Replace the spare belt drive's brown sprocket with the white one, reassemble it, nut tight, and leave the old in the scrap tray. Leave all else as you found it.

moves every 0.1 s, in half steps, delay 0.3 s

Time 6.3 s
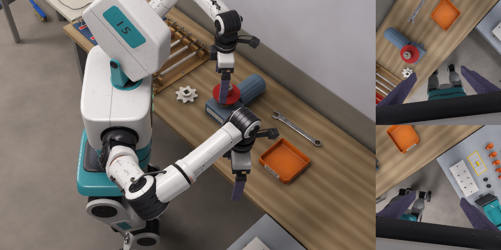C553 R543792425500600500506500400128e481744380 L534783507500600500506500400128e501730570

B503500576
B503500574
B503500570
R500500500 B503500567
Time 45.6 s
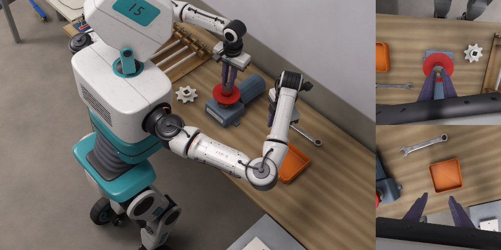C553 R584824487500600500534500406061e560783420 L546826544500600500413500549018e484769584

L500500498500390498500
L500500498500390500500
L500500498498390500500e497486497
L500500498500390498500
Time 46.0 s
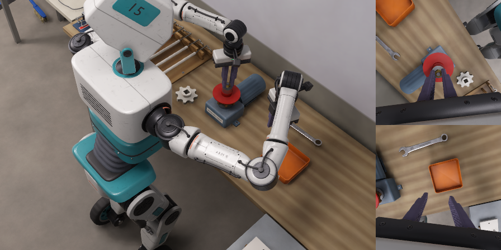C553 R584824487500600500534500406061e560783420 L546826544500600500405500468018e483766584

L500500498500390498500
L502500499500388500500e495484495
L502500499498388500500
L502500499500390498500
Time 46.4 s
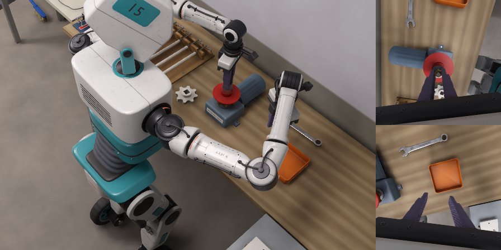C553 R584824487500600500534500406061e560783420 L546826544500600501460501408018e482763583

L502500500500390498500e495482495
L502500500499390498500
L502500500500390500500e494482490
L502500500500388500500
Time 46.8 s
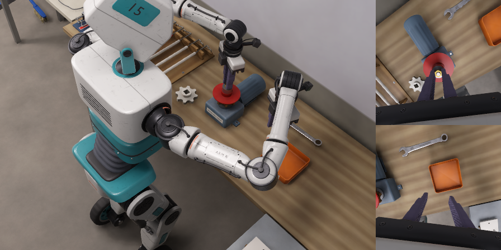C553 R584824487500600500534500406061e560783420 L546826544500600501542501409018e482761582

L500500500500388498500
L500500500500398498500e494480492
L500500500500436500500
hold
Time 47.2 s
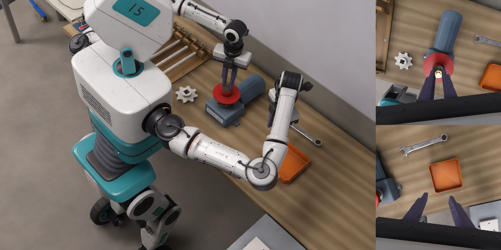C553 R584824487500600500534500406061e560783420 L546826544500600500596500471018e481757580

hold
hold
L500496500
L500494500
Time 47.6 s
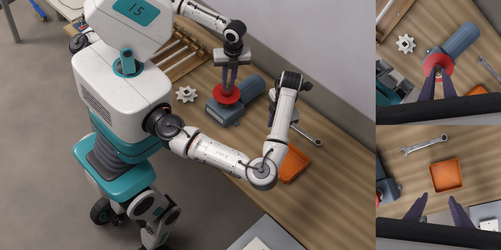C553 R584824487500600500534500406061e560783420 L546826544500600501600500509018e480754578

hold
L500498500
hold
hold
L500480500
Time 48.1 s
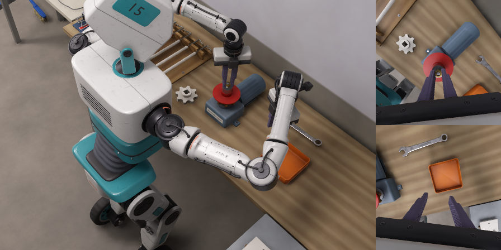C553 R584824487500600500534500406061e560783420 L546825544500600500600500509018e480754578

L494464501500502500500
L466468498500514500500
L435484495500530500500e460468540
L413500494500542500500e451472552
L401512493500548502500e452482557
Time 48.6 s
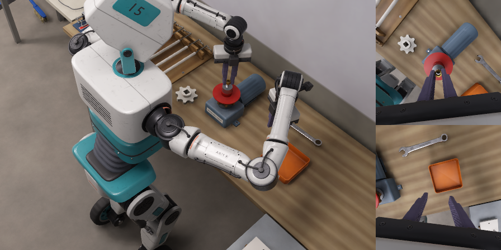C553 R584824487500600500534500406061e560783420 L546821544500600500600500508018e479752578

L401528493500552502500
L407544493500554502500
L421566494499556504500
L437580496499554504500
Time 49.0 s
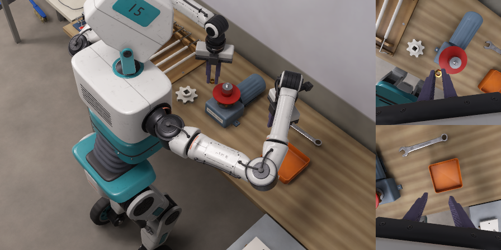C553 R584824487500600500534500406061e560783420 L528820542501600501598499480018e469746589

L451592497500552502500e507538524
L462598497500548500500e513540515
L472600498500540500500e521546509
L480600497500528500500e524546504
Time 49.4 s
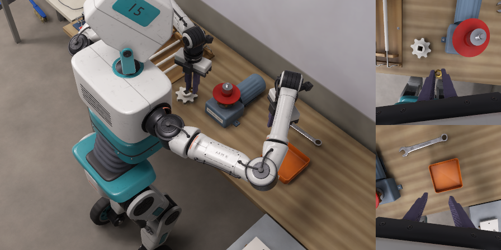C553 R584824487500600500534500406061e560783420 L511834541500600500581500442018e465751599

L490590500500516500500
L496576501
L500554500
L502534500500500500516
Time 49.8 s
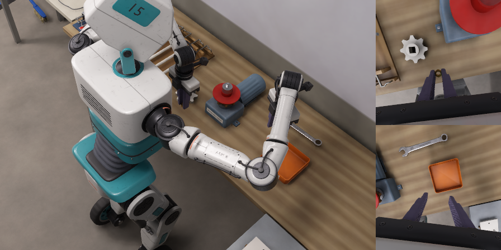C553 R584824487500600500534500406061e560783420 L504856541500600500560500420018e469761601

L500516500
L500504500
hold
hold
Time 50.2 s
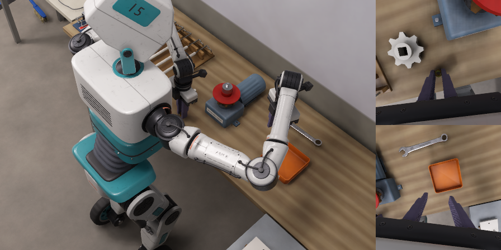C553 R584824487500600500534500406061e560783420 L503869541500600500558500418018e473768601

hold
hold
hold
L500480500
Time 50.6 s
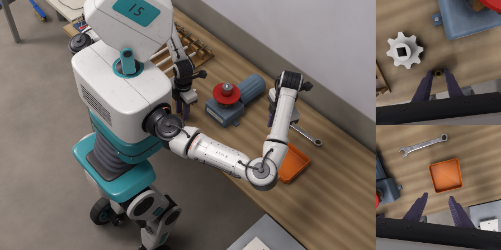C553 R584824487500600500534500406061e560783420 L503869541500600500558500418034e473768601

L500456500
L502430500
L504414499500502500508e474452504
L514404501500508500500
L526402502500516500517
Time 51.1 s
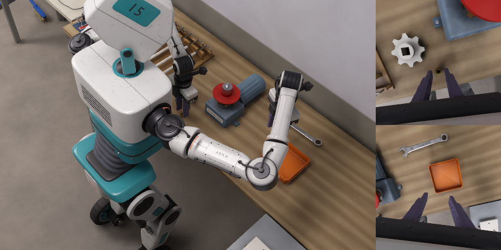C553 R584824487500600500534500406061e560783420 L503863541500600500558500418034e471766601

L534402502500520500500
L540404503500520500528
L551412504500522500500
L563422504502524500500
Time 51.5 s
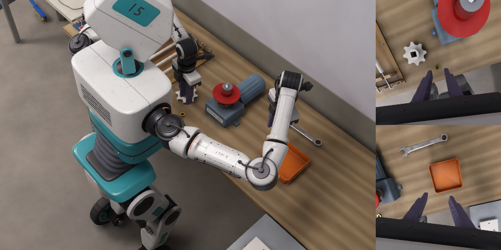C553 R584824487500600500534500406061e560783420 L508841541501600500551500414034e466757602

L577440504501522502500e530494460
L591458505500520500500e538502453
L599476509500520498500e545514449
L599496509500518498500e550524444
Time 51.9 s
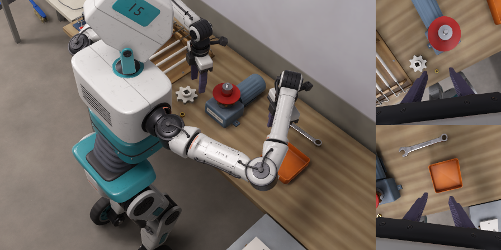C553 R584824487500600500534500406061e560783420 L520823542500600500535500406062e467753598

L583532507500512498500e543532455
L558562505502508499500
L530572503
L510566500500502498500
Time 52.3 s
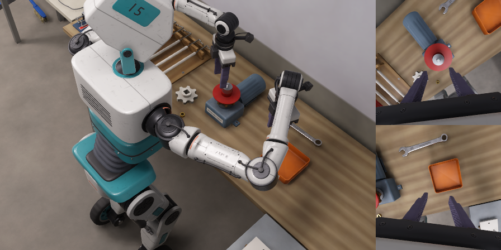C553 R584824487500600500534500406061e560783420 L540819543499600499522500402062e477756586

L502550500
L500536502
L500518502
L500506500
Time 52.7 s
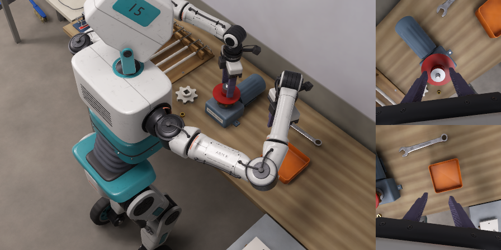C553 R584824487500600500534500406061e560783420 L546833543499600500519500402062e482764583

hold
hold
L500500500500500500460
L500500500500500500460
L500500500500500500460
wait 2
L500500500500500500460
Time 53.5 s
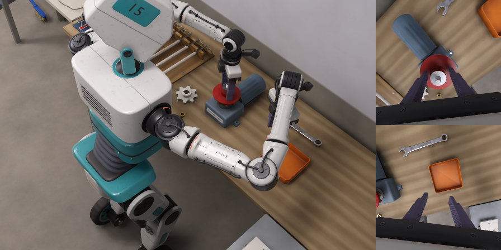C553 R584824487500600500534500406061e560783420 L546836544500600500519500402062e483766584

L500496500500500500490
L500480500500500500490
L500458500500500500490
L500440500e492470490
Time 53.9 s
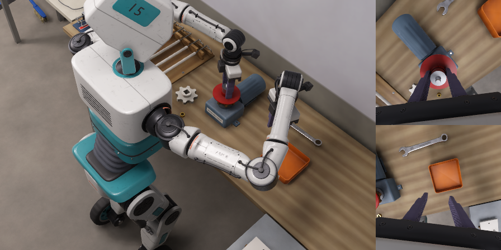C553 R584824487500600500534500406061e560783420 L546836544500600500519500402043e483766584

R498500501 L500430502e491464488
R491498514500494500500 L496434518
R478496532500488500500 L493450537
R464494555500482500500 L488474569
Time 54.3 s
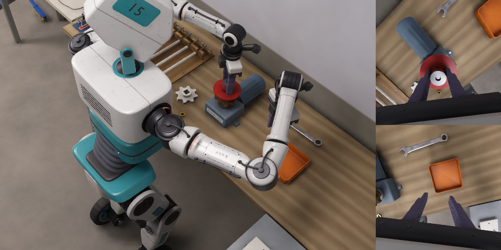C553 R584824487500600500534500406061e560783420 L546829544500600500519500402043e482763583

R453492571500478500500e524484549 L484492593
R447490578500474500500e524476557 L482502605
R444490581500472500500 L482508605
R444490581500472500500 L481524598e465512553
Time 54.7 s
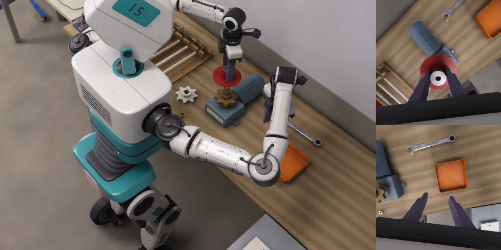C553 R580824493500600500542500409061e563782425 L545818552500600500519500402043e478758586

R444492581502472500500 L485542591e466518548
R446490582502472500500 L487566573e476532542
R446490582502472500500 L492582553e481542537
R444490583500472500500e501466582 L495594540e489544528
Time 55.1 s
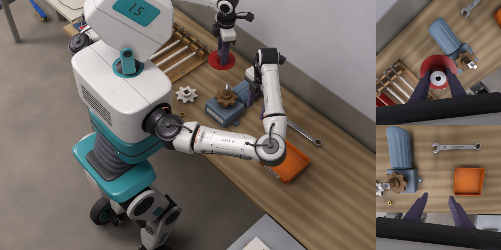C553 R568822511501600499560499420061e568777440 L541820574500600500519500402043e470760599

R444494581500472500500e495464583 L495598532e493546523
R447504578502472500500e492480580 L496600524e496548518
R453520569501476502500 L497600520e497546514
R472554543500486500500 L497590512
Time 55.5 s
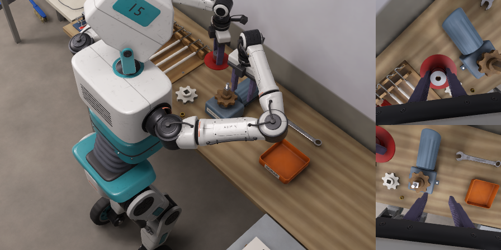C553 R556819529501600500576499435061e570771458 L539838588500600500519500402043e466769607

R490580516502494500500 L499574504
R498578500 L500552500
R500562498 L500532498
R500544500 L500514500
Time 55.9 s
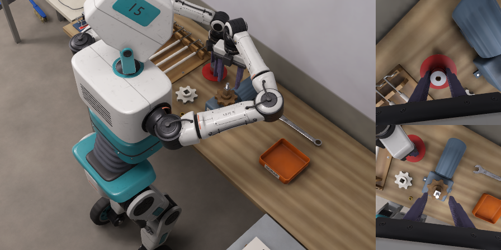C553 R546825544501600499585499448061e569770474 L538859592500600500519500402043e466779610

R500532500 L500504500
R502516500
hold
hold
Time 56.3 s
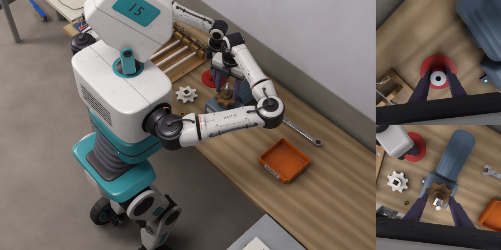C553 R546839544500600500586500449061e570778473 L538868592500600500519500402043e467784610

R498500500500500500460 L500500500500500500519
R500500500500500500460
R500500500500500500460
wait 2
R500500500500500500460
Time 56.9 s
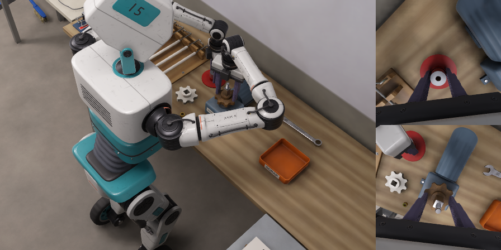C553 R546841544500600500586500449061e571779473 L538868592500600500519500402043e467784610

R500500500500500500490
R500500500500500500490
R500500500500500500490
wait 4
R500478500
R500456500
R500438500
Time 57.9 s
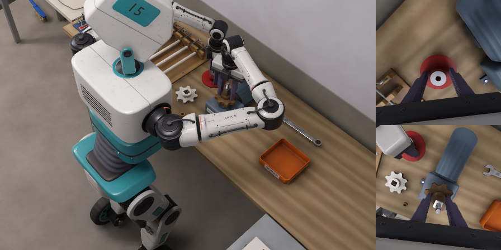C553 R546841544500600500586500449041e571779473 L538868592500600500519500402062e467784610

R500430500 L500496500
R500424500e491460504 L500482500
R503428497e490460500 L500464500
R520444478 L498440500
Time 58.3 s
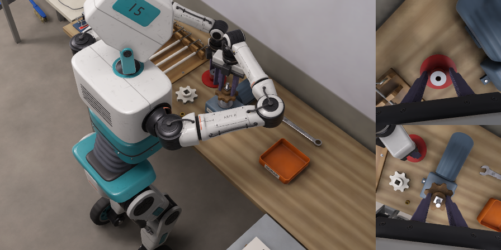C553 R546833544500600500586500449041e570775473 L538868592500600500519500402062e467784610

R539466456 L493424494e489458502
R558484436 L473434475500502500500e477454509
R569496426 L449456455500504500500e469466517
R570504422498502500500 L435478444500506500500e464474520
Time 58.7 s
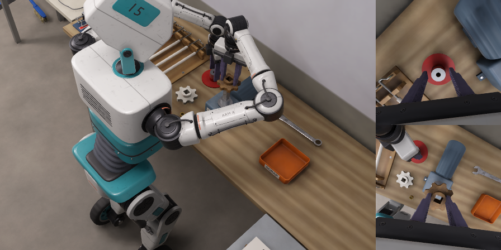C553 R548818542500600500586500449041e568768471 L538860592500600500519500402062e466780611

R570512422498506500500 L430490439500508500500e467478517
R569522424498512500500 L427496436500508502500e472484514
R569530426499518498500 L426496438498506501500e477486511
R566540429499524498500 L433500443498506501500
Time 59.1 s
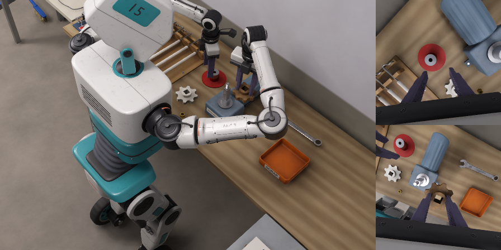C553 R562816526500600501586501448041e570771455 L528849584501600501516500401062e460772614

R561548432500528500500 L442508450
R561556434500532500500 L466518469500502502500
R560558436499534498500 L488524489500502502500
R558560436498534500500 L497518497
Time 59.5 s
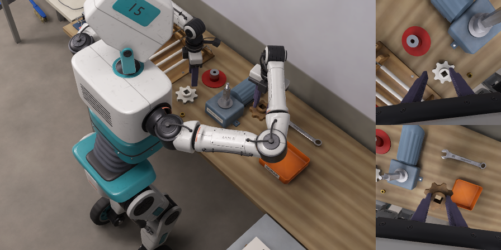C553 R577823510500600500578500438041e568777438 L513849571501600500511500401062e454768617

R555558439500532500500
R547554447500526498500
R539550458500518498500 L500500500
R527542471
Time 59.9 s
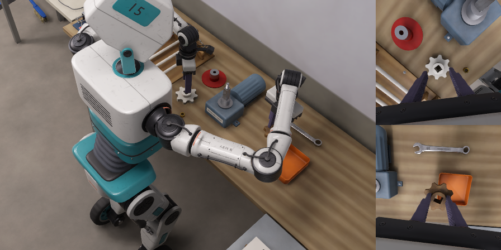C553 R590836495500600500560500420041e564783427 L508853567500600500510500400062e454770617

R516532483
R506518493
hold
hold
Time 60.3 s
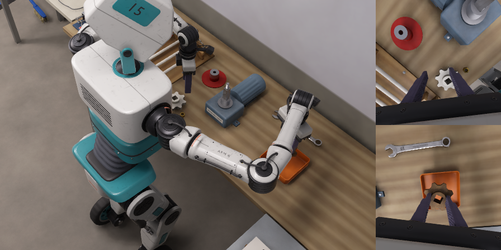C553 R598847486500600500548500413041e561787421 L508853566500600500509500400062e454770617

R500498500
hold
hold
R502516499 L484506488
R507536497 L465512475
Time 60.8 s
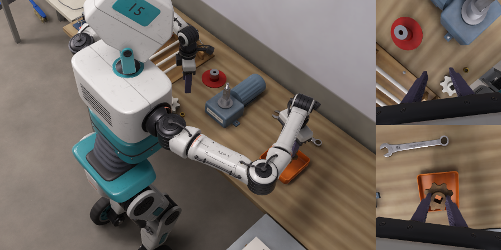C553 R599849485500600500549500413041e560787420 L508853566500600500509500400062e454770617

R505554497 L445520463e493496503
R502558500e501506502 L431526453e498498500
R500548500 L432534455e504506499
R500530500 L447542465e510514500
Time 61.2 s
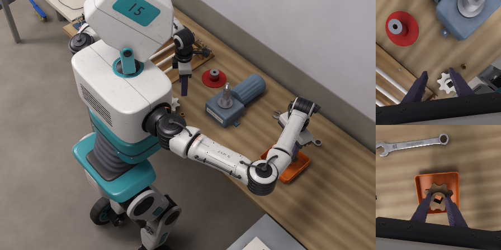C553 R600855485500600500549500413041e560788420 L503854563500600500509500400062e454770617

R498516500 L472540479
R500504500 L492532492
L500518500
hold
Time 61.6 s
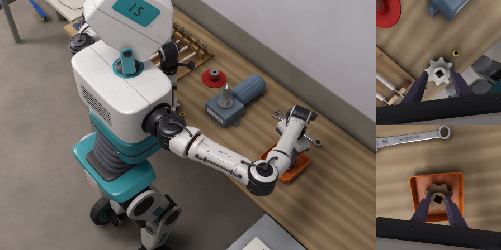C553 R600864484500600500549500413041e561789421 L490862554500600500509500400062e455771617

hold
hold
R500500500500500500519 L500500500500500500460
L500500500500500500460
L500500500500500500460
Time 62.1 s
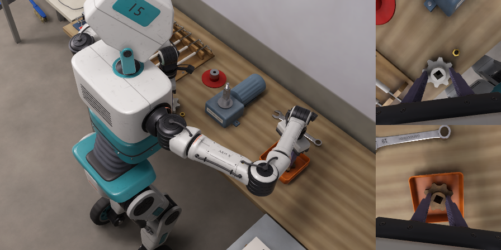C553 R600864484500600500549500413041e561789421 L490866554500600500509500400062e456774617

hold
L500500500500500500460
L500500500500500500490
R500490500 L500488500500500500490
R500474500 L500468500500500500490
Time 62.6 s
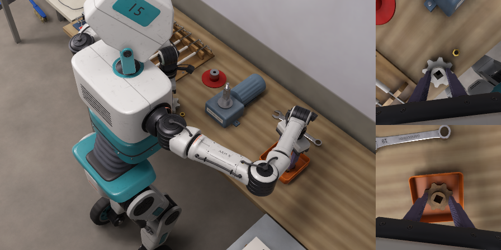C553 R600864484500600500549500413060e561789421 L490866554500600500509500400041e456774617

R501454502500502500500 L506444499
R504434507 L517422496500498500500
R517430524500504500500 L534410496500496500500
R534444549498510501500 L549408493500494500500e507454477
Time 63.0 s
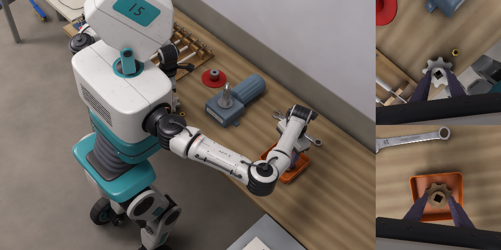C553 R600862484500600500549500413060e561789420 L490862554500600500510500400040e455772617

R544458566498514501500 L558410491500492500500e515456471
R549466573500514500500 L560412489500492500500e519462470
R551468573500516498500 L560414487500492500500e522466466
R553470574500516498500 L564418488500494500500e526468461
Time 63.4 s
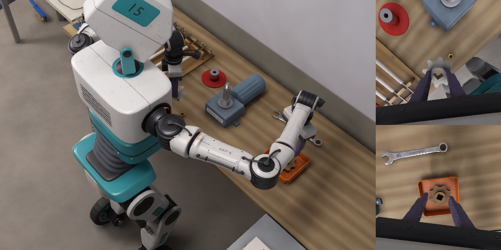C553 R604848490500600500545500411060e564786427 L497844553500600500512500401040e455763614

R551472571500514498503 L573428488500494500500e533474454
R547472564500512498500 L586442485500492498500e543482448
R537478552500510498500 L595462481500492498500e553494440
R527486535500508498500 L603480481500494498500e559506434
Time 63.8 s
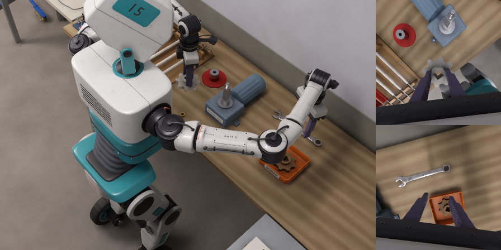C553 R615841506499600500534500406060e570782447 L510825550500600500518500402040e460755606

R516492520500506498500 L601492482500496498500e557514431
L594498485500496498500e554516428
L572508490
L542518495501498496500
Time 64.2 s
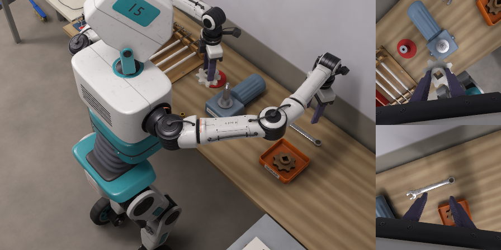C553 R623836518499600500526500404063e571779465 L530815546499600500523500403040e472754593

L519518498
L506510501
R500500500
hold
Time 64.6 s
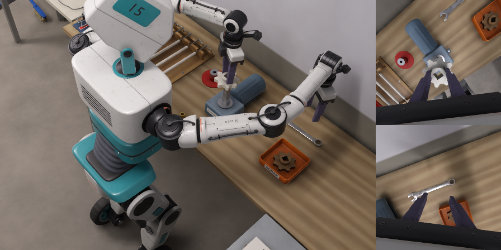C553 R624835519500600500525500403063e571779466 L545817544500600500525500403040e481757581

hold
L500510500500498502500
L500522500
L500532500
